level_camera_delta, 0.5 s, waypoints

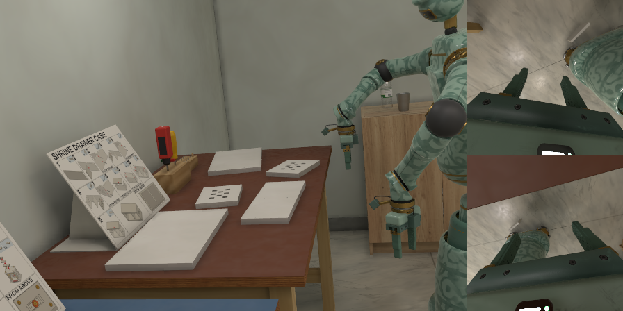R 402 540 2174, 0 100 0, 22 0 98, 100. L 429 655 1527, 1 100 0, 75 -1 66, 65. Base. Camera 1297, -2 21 98, 99 11 0

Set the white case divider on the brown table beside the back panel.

R500500500 L552624536500525501500
